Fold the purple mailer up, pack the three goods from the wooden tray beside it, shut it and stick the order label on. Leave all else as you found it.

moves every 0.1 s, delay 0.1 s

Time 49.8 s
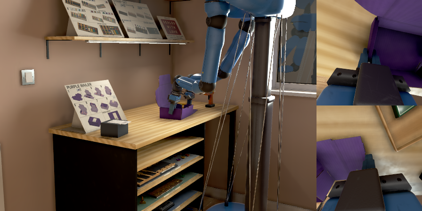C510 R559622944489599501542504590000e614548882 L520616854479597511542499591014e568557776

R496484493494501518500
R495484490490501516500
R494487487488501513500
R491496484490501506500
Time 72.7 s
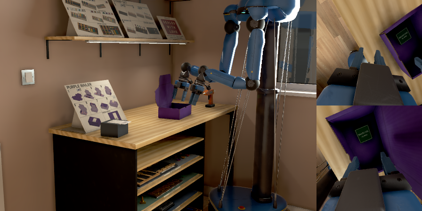C510 R537596892476597494424485564067e623558922 L554598843468594489468500595036e645559820

R521501558497518497500
R518503559497517496500
R515505559497516496500
R512507560498516496500
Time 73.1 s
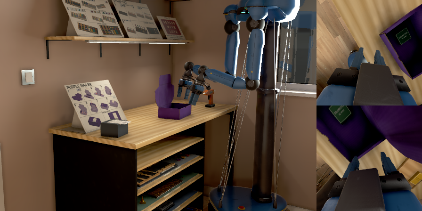C510 R545597917480598494442493581067e634559926 L554598843468594489468500595036e645559820

R509509561498516495500
R506509561498516495500
R504510561499516495500
R502510562500515495500
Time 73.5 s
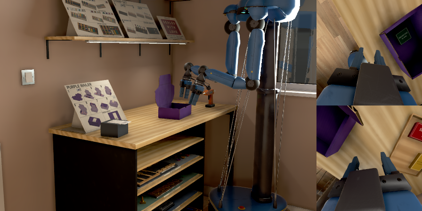C510 R548601943486599495463499593067e633559927 L554598843468594489468500595036e645559820

R501510562500514495500
R500510562501514495500
R498510561501514495500
R497509562501514495500
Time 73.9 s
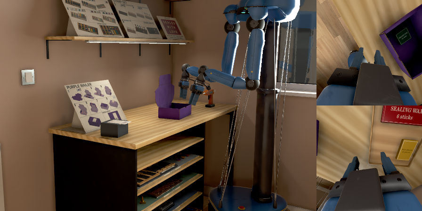C510 R549605970492600496483502599067e622558933 L554598843468594489468500595036e645559820

R497508562502513495500
R496508562502513495500
R496507558502512495500
R498503536502507497500
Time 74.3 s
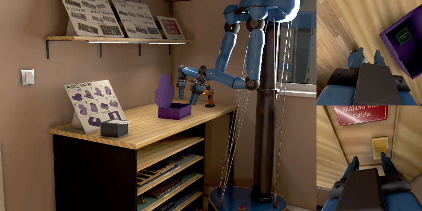C510 R547609996499600499502501600067e610554946 L554598843468594489468500595036e645559820

hold
R501500501
hold
hold
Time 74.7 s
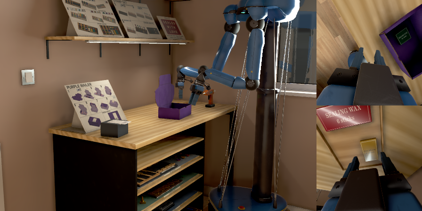C510 R547609999500600500504500600067e609553947 L554598843468594489468500595036e645559820

hold
R500517502500500499500
R500533502
R500530501
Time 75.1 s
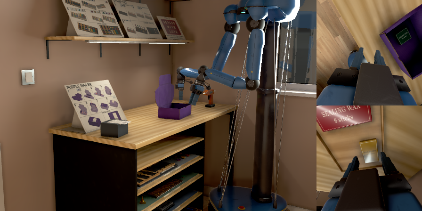C510 R547617999501600500504500600067e608553948 L554598843468594489468500595036e645559820

R500520500500500500497
R500512499
R500508499
R500504500
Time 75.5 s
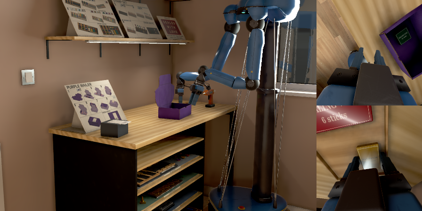C510 R547623999501600500504500600066e607552949 L554598843468594489468500595036e645559820

hold
R500500500500500500497
hold
R501500500500500500497
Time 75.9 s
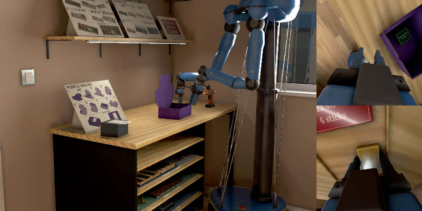C510 R547624999501600500504500600061e607552949 L554598843468594489468500595036e645559820

hold
R500499500500500500497
hold
R500500500500500500497
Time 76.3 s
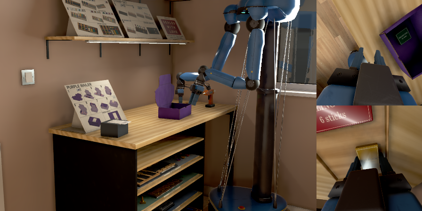C510 R547624999501600500504500600055e607552949 L554598843468594489468500595036e645559820

hold
R500490500
R500474500
R501468485500496501500
R504475459500488503500
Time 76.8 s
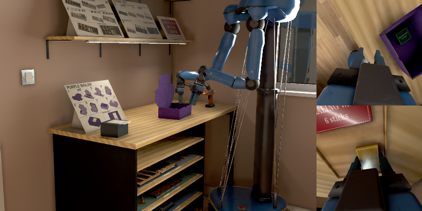C510 R547616999500600500503500600054e609553946 L554598843468594489468500595036e645559820

R505480442501483503500
R506480437501482503500
R505478437500481504500
R505477438500480504500
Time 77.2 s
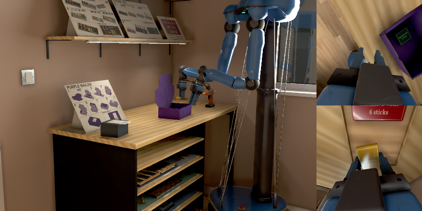C510 R549607974495600501479498598054e622558933 L554598843468594489468500595036e645559820

R504476439501479504500
R503476440501479504500
R501476439500479504500
R499477438500478505500
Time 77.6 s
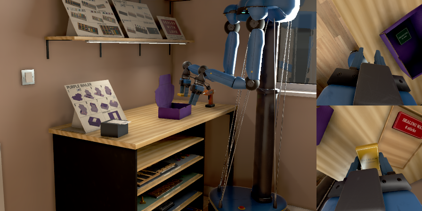C510 R550596948489599501450494586054e632559927 L554598843468594489468500595036e645559820

R496482436501478505500
R491488435501478505500
R486498436501479505500
R482508438501481504500
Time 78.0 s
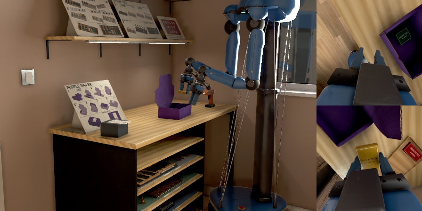C510 R547589920482598499426487565054e632559926 L554598843468594489468500595036e645559820

R479517440501483504500
R476525443501485504500
R481522457501489503500
R491510479
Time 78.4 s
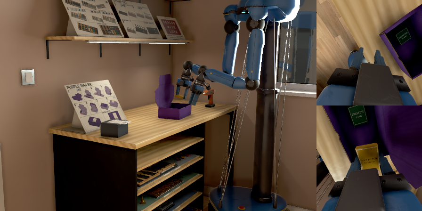C510 R537598895477597496413481546054e623558923 L554598843468594489468500595036e645559820

R498502495
hold
hold
hold
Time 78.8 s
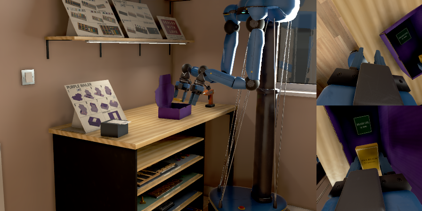C510 R536599893476597496412480544054e623558922 L554598843468594489468500595036e645559820

R495521501502500487500
R493542502504500477500
R494547501503500483500
R498544501502500493500
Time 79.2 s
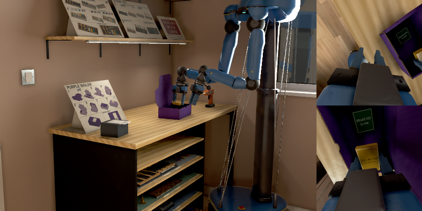C510 R534611893497600499410498543054e611556919 L554598843468594489468500595036e645559820

R501532501
R502518500500500500515
R502507500
hold
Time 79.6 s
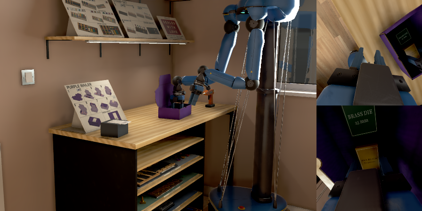C510 R534624893501600500410501543056e609555918 L554598843468594489468500595036e645559820

hold
R499501500
hold
hold
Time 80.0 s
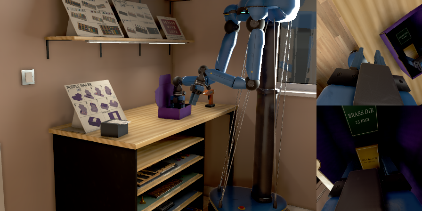C510 R534624893501600500410501543069e609555918 L554598843468594489468500595036e645559820

hold
hold
hold
R501476499499500504500
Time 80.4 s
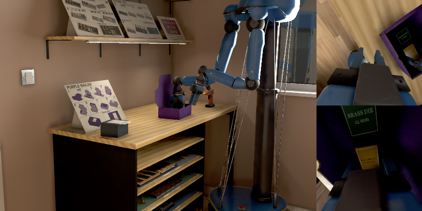C510 R534624893501600500410500543069e609555918 L554598843468594489468500595036e645559820

R502452499498500509500
R504444499497500515500
R508447502497500518494
R517462521498498510500
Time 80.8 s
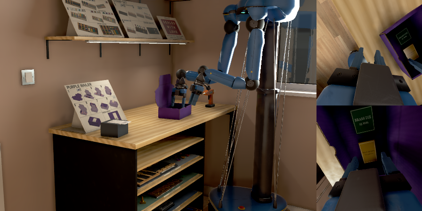C510 R535605893484599497411487543069e621558922 L554598843468594489468500595036e645559820

R524479542499497500500
R524490554500496496500
R521495558501496495500
R515499559501495494500
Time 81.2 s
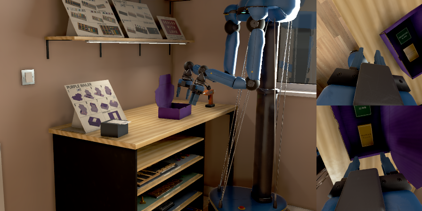C510 R545596911482598495409485539063e633559926 L554598843468594489468500595036e645559820

R508504559501493494500
R497511559501492494500
R486516557502492494500
R477518554503491495500
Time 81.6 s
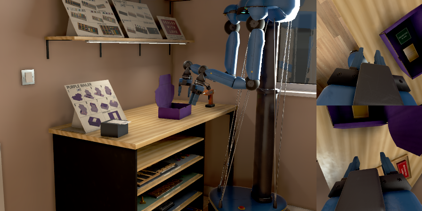C510 R547599937491599493405493529063e627559928 L554598843468594489468500595036e645559820

R472519552503491496500
R469517552503492497500
R468515552502492498500
R469511552503492498500
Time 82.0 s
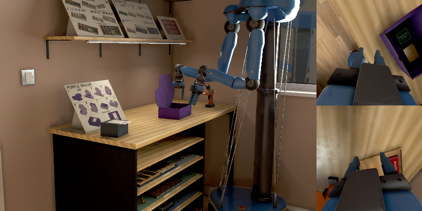C510 R535606959497600495401498517063e609555936 L554598843468594489468500595036e645559820

R470507554503492498500
R472504556503492499500
R476501553503493500500
R486499534502496500500
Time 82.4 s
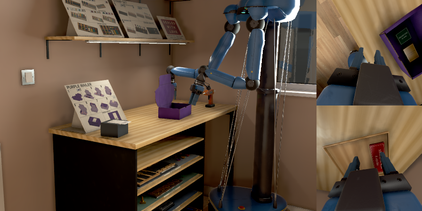C510 R523610983500600498400501505063e592546949 L554598843468594489468500595036e645559820

R495499512
hold
hold
hold
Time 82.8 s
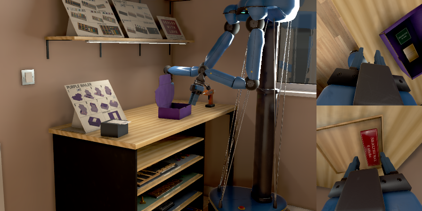C510 R521609989501600499400501503063e590544950 L554598843468594489468500595036e645559820

hold
R496515501500500500503
R494528501501501500500
R496525500
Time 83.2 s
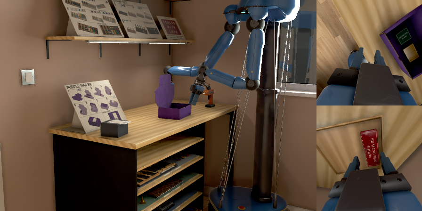C510 R520614989501600500400501503063e588543951 L554598843468594489468500595036e645559820

R499516500500500501500
R500509500
R501505500
hold
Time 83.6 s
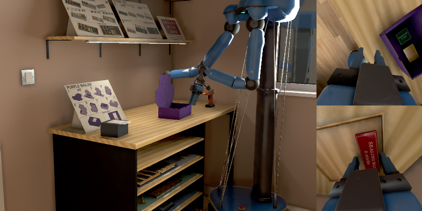C510 R519621989500600500400500503066e587542952 L554598843468594489468500595036e645559820

hold
R500500500500500500497
hold
R500500500
hold
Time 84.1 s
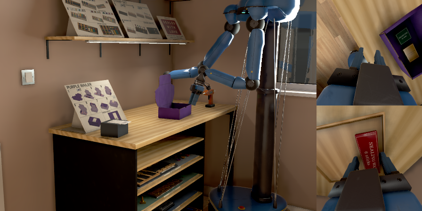C510 R519621989500600500400500503066e587542952 L554598843468594489468500595036e645559820

R500500500500500500497
hold
R500500500500500500497
hold
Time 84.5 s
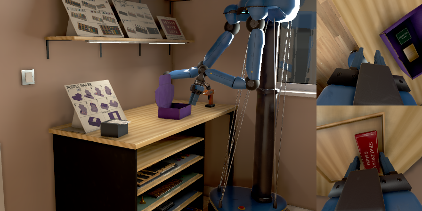C510 R519621989500600500400500503058e587542952 L554598843468594489468500595036e645559820

hold
hold
R500500500500500500497
R500504500
R500507500500500500497
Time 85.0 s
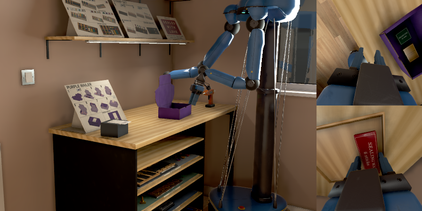C510 R519622989500600500400500503055e587542952 L554598843468594489468500595036e645559820

R500505500
R501503500500500500497
hold
hold
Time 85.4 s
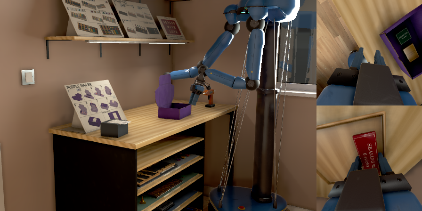C510 R519623989500600500400500503051e586541952 L554598843468594489468500595036e645559820

hold
R501485500
R503470497
R515472481498500501500
R530482462496500501500
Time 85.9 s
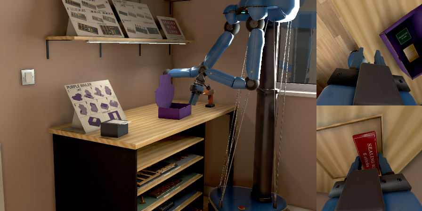C510 R521614986499600499400499503051e592546949 L554598843468594489468500595036e645559820

R537486452495500502500
R537485449495500502500
R534484449495500502500
R531483448494501502500
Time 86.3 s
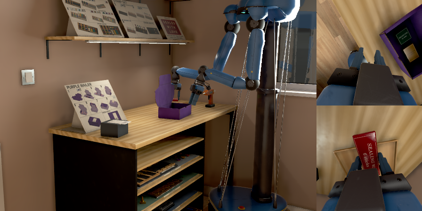C510 R536607964495600492400496504051e612556936 L554598843468594489468500595036e645559820

R527483446494502502500
R522481444494502502500
R516480442495503502500
R511479441495505502500
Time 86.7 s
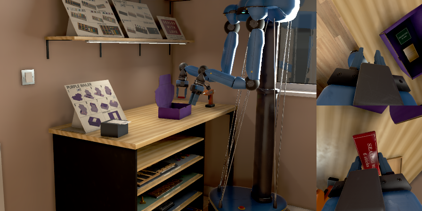C510 R546599940491599485401492508051e626559928 L554598843468594489468500595036e645559820

R503481440496507503500
R495484440497508503500
R487489441498510503500
R481494442500511503500
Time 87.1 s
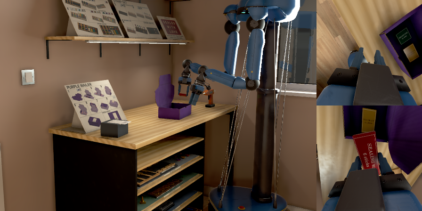C510 R544592914485597484403488520051e629559926 L554598843468594489468500595036e645559820

R478502442502512503500
R477509443503513503500
R479515444503513503500
R482519448504512503500
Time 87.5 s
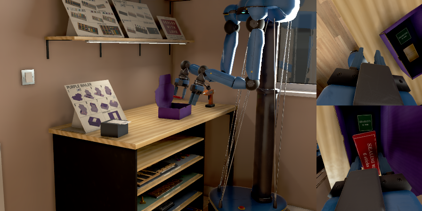C510 R534596890479597492409483537051e619558921 L554598843468594489468500595036e645559820

R489514466503508502500
hold
hold
hold
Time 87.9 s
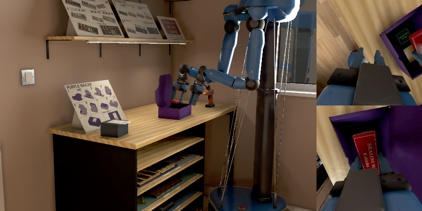C510 R531600881477597497412480543051e615557918 L554598843468594489468500595036e645559820

R500500500
R499502499500500499500
R496516500502500490500
R494532502504500480500
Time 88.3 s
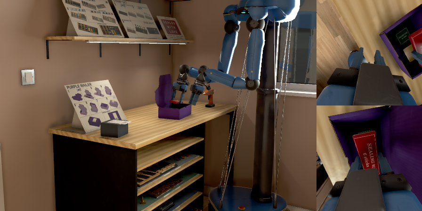C510 R530603882483598497411485543051e612556916 L554598843468594489468500595036e645559820

R495537502503500483500
R497535501501500491500
R500526501
R501515501500500500515
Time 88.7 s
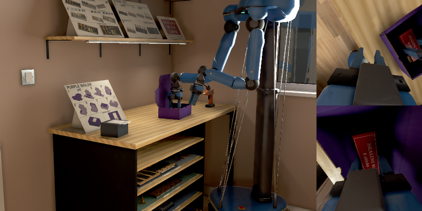C510 R528618882500600500410500543051e602552913 L553598843468594489468500595036e645559820

R502507500
R501502500
hold
hold
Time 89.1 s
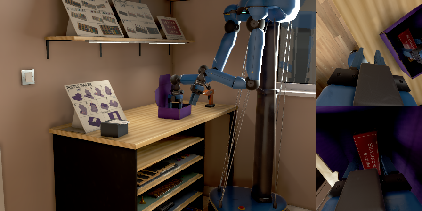C510 R529620882500600500410500543066e602552913 L554598843468594489468500595036e645559820

hold
hold
hold
hold
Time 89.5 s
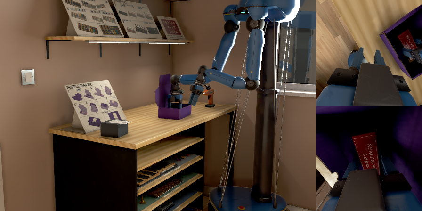C510 R529620882500600500410500543066e602552913 L554598843468594489468500595036e645559820

hold
R501480499500500503500
R502461499499500508500
R504454498497500514500
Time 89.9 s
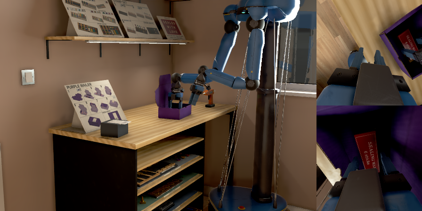C510 R529611882494600499410495543066e606554914 L554598843468594489468500595036e645559820

R506457498496500518500
R506473499498500513500
hold
R499500500500500501500
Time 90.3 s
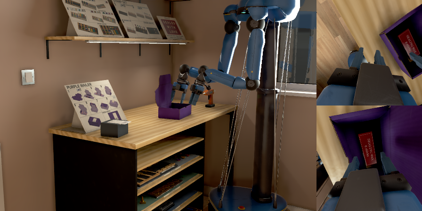C510 R531599881476597496412480543066e616557918 L554598843467594489468500595036e645559820

R498501500
hold
hold
B500504496
